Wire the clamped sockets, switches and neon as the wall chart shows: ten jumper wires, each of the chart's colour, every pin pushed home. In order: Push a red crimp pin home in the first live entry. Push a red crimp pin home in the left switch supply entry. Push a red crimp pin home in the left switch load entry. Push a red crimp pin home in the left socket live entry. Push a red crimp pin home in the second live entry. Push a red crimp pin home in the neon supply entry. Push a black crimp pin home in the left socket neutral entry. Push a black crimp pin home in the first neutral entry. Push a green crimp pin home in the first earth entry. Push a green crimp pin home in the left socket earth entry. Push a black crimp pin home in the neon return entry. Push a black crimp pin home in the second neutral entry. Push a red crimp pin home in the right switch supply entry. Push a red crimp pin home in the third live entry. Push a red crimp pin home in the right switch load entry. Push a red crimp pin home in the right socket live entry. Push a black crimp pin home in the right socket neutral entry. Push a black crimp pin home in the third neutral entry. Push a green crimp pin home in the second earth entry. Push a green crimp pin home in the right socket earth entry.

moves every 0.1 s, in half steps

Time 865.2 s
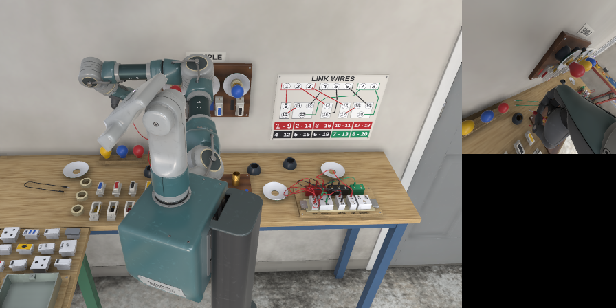C538 R420691546495600503587503549000t517538607i519552608m507545563r489543556l478542551e484641523

R495438439490564504500t503519487i504481486m500501498e460406464
R495450428490568507500t503518488i504482487e470430468
R494466424489568509500t504521485i505480484m500499500e480456478
R492478419489568509500t504524483i505478481l501500501e489478489
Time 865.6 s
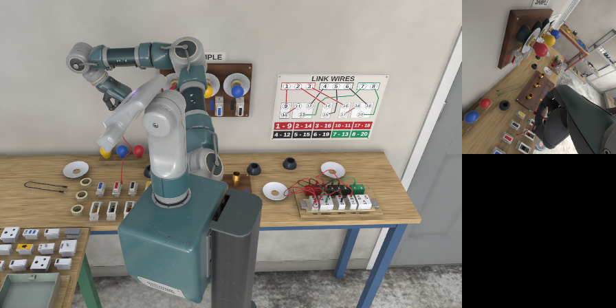C538 R418681532490599501599510502000t517538607i519552609m507545561r490544555l478543550e478625517

R488484421490568507500t504526481i506476479m500500501r500500501e494500500
R480488424490566507500t505528478i507474476l501499501e493516507
R474490429489566506500e493528513
R470490437487568504500e493524510
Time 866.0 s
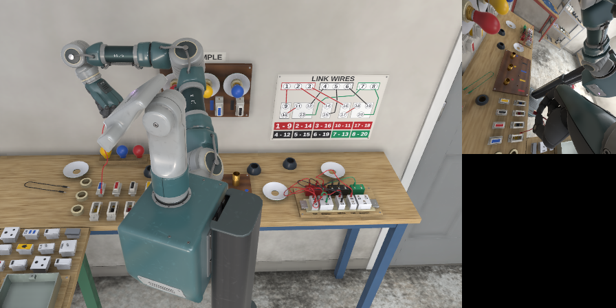C538 R415679519486599501591513460000t517539607i519553609m507545562r490543556l478542551e477626517

R464492442484568504500e494528511
R461492445484566504500e497526511
R459494448483566506500e503530514
R454494452482566507500e509530514
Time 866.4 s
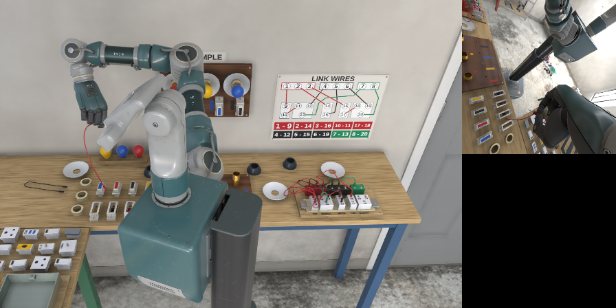C538 R405677506483598498556508418000t517539607i519553609m507545562r490543556l478542551e476630519

R456496456483562509500e516536515
R460496464485556510500e517532514
R469498472487546510500
R476498479490532507500
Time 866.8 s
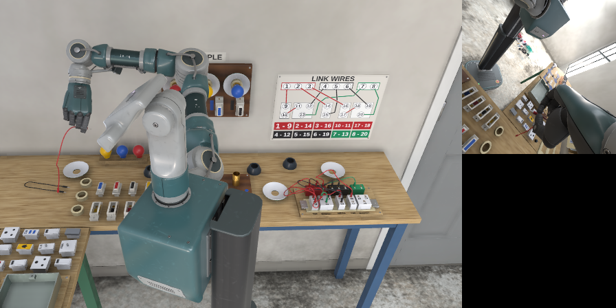C538 R397676500476597496522501402000t517539607i519553609m507545562r490543556l478542551e479635521

R486500486494518506500t505527479i506475477
R493500493497508503500t504523483i505477481r500500499l500501499
Rt504519487i505481485m500500498r500501498
Rt503515490i503484489m500500499
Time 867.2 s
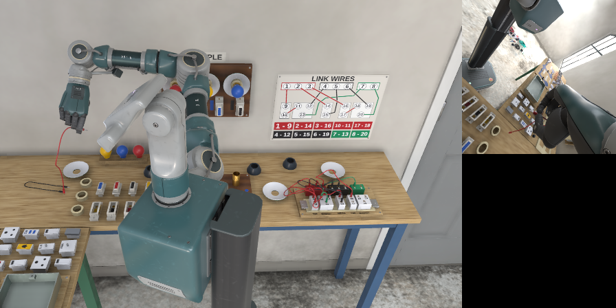C538 R395676499475597495516499401000t517539607i519552609m507546561r490544555l478543550e480636522

R501500496501500501500t502515491i503485490
Rt502515491m500500501r500500501
hold
hold
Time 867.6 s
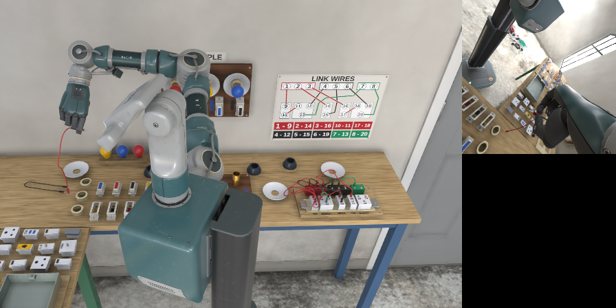C538 R395676499475597496516500401000t517538607i519553609m507546562r490544555l478543550e481636522

hold
hold
B497498498
B490494493
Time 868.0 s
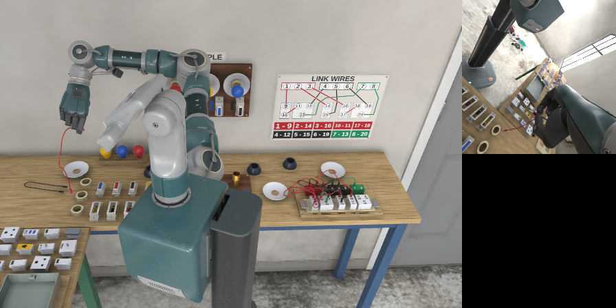C538 R396676499475597496516500401000t517538607i519553609m507546562r490544555l478543550e481636522

B479488486
B468481479
B458475472
B450471467
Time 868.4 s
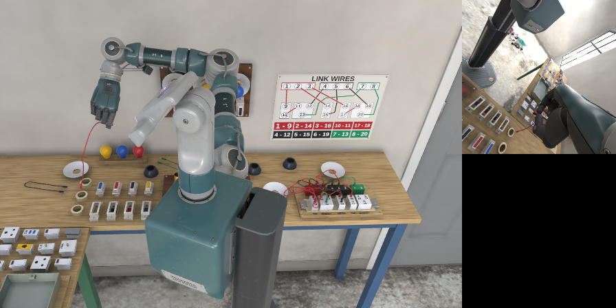C538 R415676506474597497510500401000t517538607i519553609m507546562r490544556l478543550e503636524

B445469464
B443468463
B443468462
B445470463
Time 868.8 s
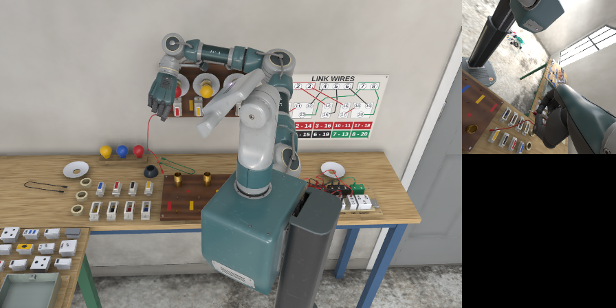C538 R460676519474597501498500400000t517538607i519553609m507546562r490544555l478543550e543636526

B449472466
B456475471
B464479476
B474485482
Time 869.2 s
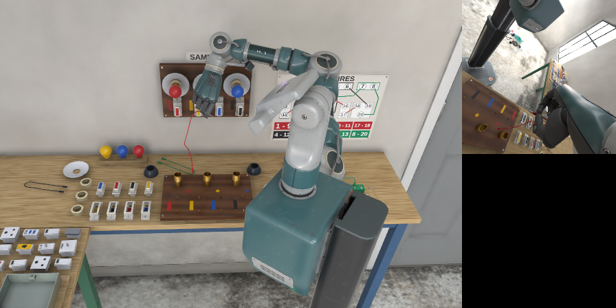C538 R491676524474597503490500401000t517538607i519553609m507546562r490544555l478543550e576636524

B485491490
B494496496
B495494496
B488486489
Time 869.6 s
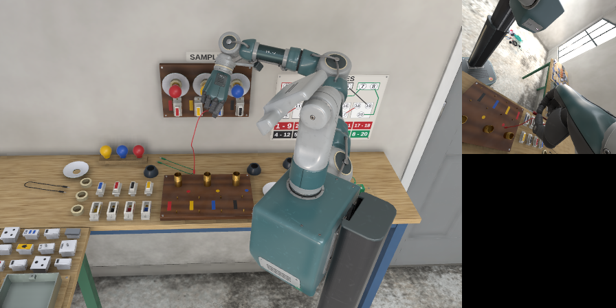C538 R495676525475597503488500401000t517538607i519553609m507546562r490544556l478543550e584636523

B478477481
R520496500 B469469474
B463462470
B459457467
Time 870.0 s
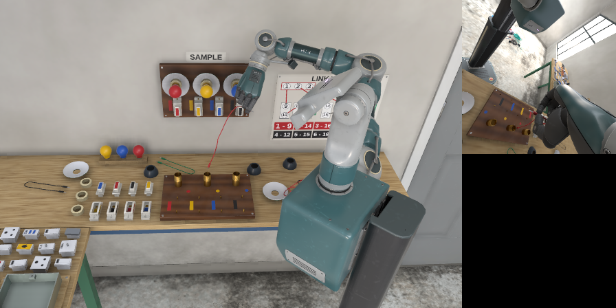C538 R526676532474597505480500402000t517538607i519553609m507546562r490544556l478543550e610637523

B457456465
B456456464
B456456464
B458458466
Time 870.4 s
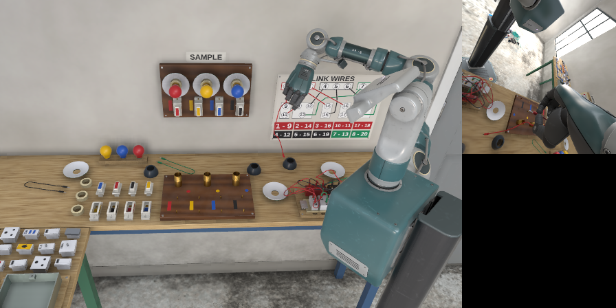C538 R566676539475597508470500405000t517538607i519552609m507546562r490544556l478543550e648636521

B462462469
B468468474
B475474479
B483482486
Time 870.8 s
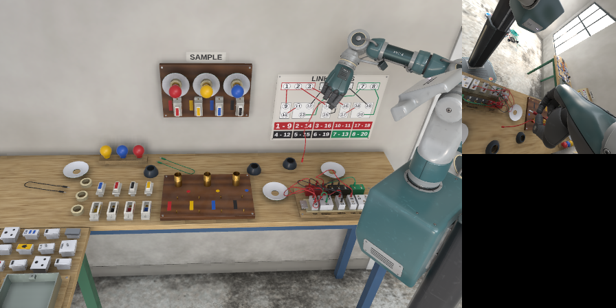C538 R594676540476597510463500407000t517538607i519552609m507546562r490544556l478543550e676636517

B491490492
hold
hold
hold
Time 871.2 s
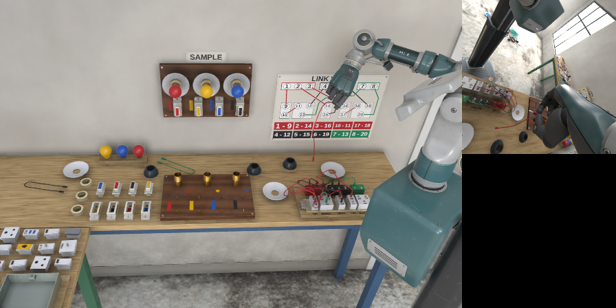C538 R596676540476597510462500407000t517538607i519552609m507546562r490544556l478543550e681636516

hold
hold
hold
hold
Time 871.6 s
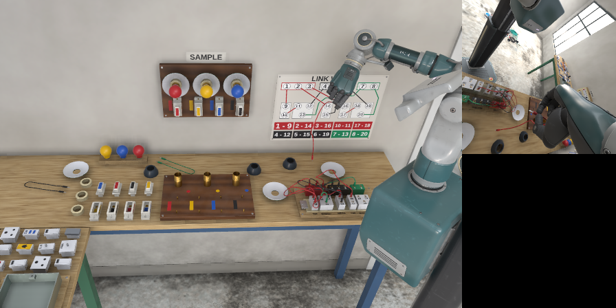C538 R597676541476597510462500407000t517538607i519552609m507546562r490544556l478543550e682636516

hold
hold
hold
hold
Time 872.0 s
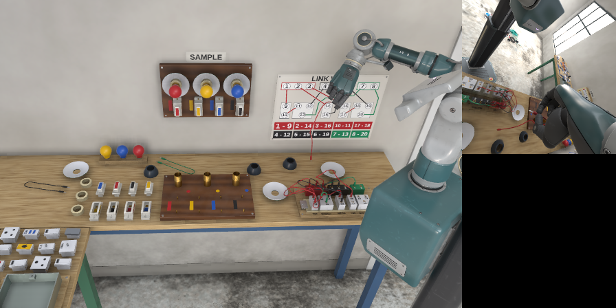C538 R597676541476597510462500407000t517538607i519552609m507546562r490544556l478543550e682636516

hold
hold
hold
hold
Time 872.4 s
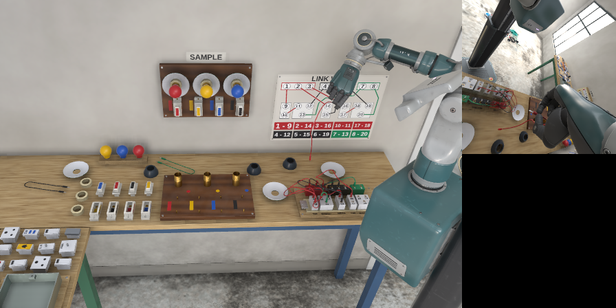C538 R597676541476597510462500407000t517538607i519552609m507546562r490544556l478543550e682636516

hold
hold
hold
hold
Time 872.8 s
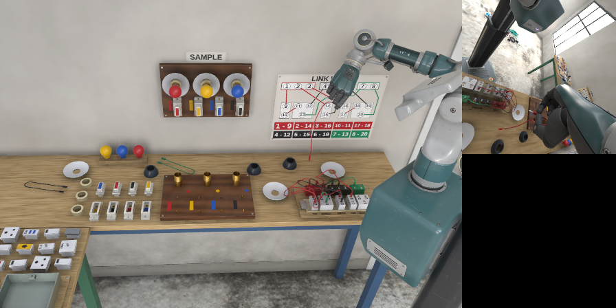C538 R597676541476597510462500407000t517538607i519552609m507546562r490544556l478543550e682636516

hold
hold
hold
hold
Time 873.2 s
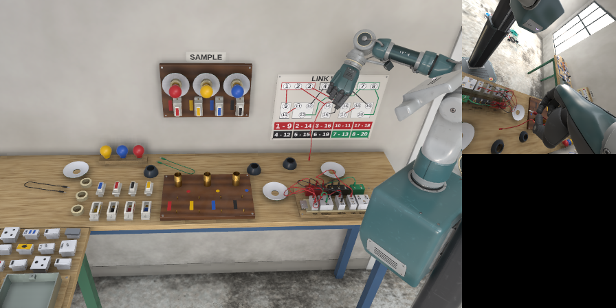C538 R597676541476597510462500407000t517538607i519552609m507546562r490544556l478543550e682636516

hold
hold
hold
hold
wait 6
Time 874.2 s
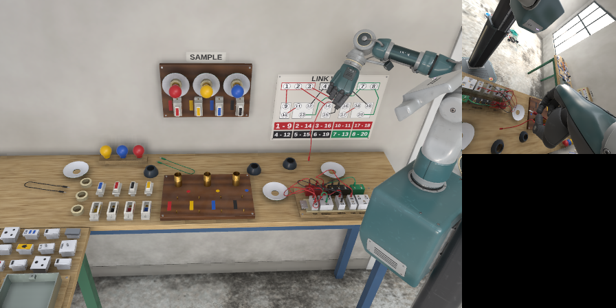C538 R597676541476597510462500407000t517538607i519552609m507546562r490544556l478543550e682636516

hold
hold
hold
hold
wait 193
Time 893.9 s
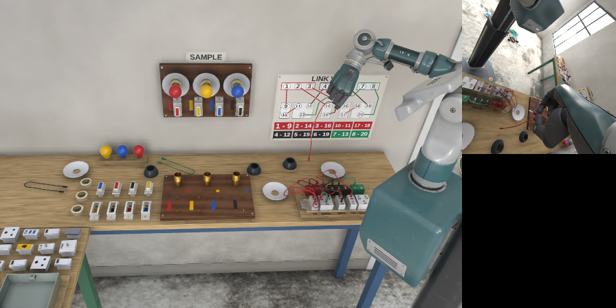C538 R597676541476597510462500407000t517538607i519553609m507546562r490544556l478543550e682636516

R490514504501500501500
R480532511503502503500
R470552516501502504500
R468566516503504508500
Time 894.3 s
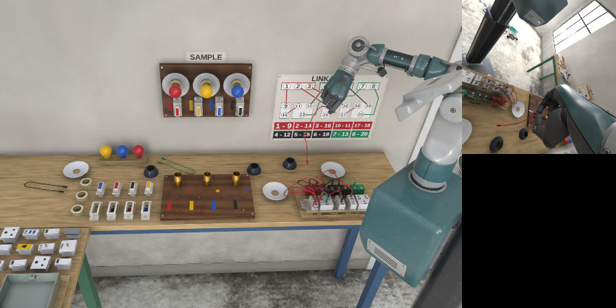C538 R593684544474596511461500408000t517538607i519553609m507546562r490544556l478543550e679638517

R473582507506506511500
R487590493507506516500t503516490i504484488m500500501r500499500l500499501
R514588469510506521500t503519487i504482485
R538578450511506523500t504521485i505479483
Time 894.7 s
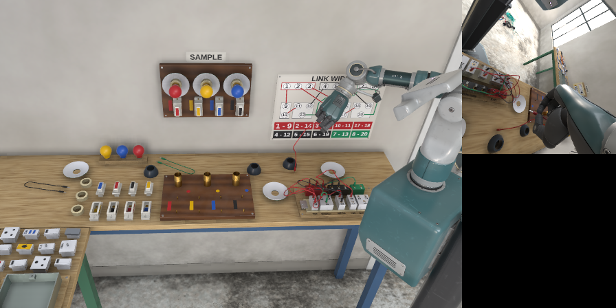C538 R592703541463591518457500410000t517538607i519552609m507545562r490543556l478542551e684646517

R556566437513506524500t505524483i506477481
R562558432513506524500l501500500
R562556429511506523500t503520487i504481485m500500499r500501499l501501499
R559556429511506523500t503515491i504485489
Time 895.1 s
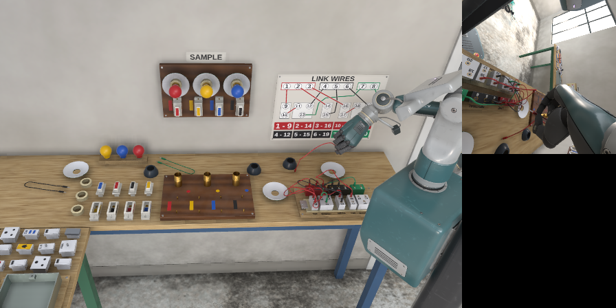C538 R603714530451583526454501411000t517538607i519552609m507545562r490543556l478542550e706661503

R556558429513506524500i503485489
R552560428514506525500t503515491l500500501e571550391
R543568430516506527500e557522399
R535574436514506525500e539502421
